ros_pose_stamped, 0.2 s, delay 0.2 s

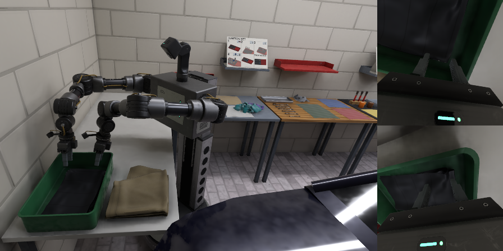R 630 -218 897, 15 9 -98, -63 -75 -17, 50. L 516 -124 897, 28 -3 -96, -64 -75 -16, 50. Base. Camera 913 818 1626, -67 -58 -46, -68 73 7
right_pose: {position: {x: 0.6304, y: -0.2180, z: 0.8975}, orientation: {x: -0.935, y: 0.343, z: -0.057, w: 0.069}}
right_gripper: {position: 0.0499}
left_pose: {position: {x: 0.5158, y: -0.1236, z: 0.8967}, orientation: {x: -0.926, y: 0.349, z: -0.139, w: 0.036}}
left_gripper: {position: 0.0502}
base: {forward: 0.0000, left: 0.0000, turn_left: 0.000}

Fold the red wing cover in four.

right_pose: {position: {x: 0.6246, y: -0.2168, z: 0.9559}, orientation: {x: -0.940, y: 0.330, z: -0.071, w: 0.043}}
left_pose: {position: {x: 0.5138, y: -0.1184, z: 0.9550}, orientation: {x: -0.934, y: 0.325, z: -0.150, w: 0.013}}
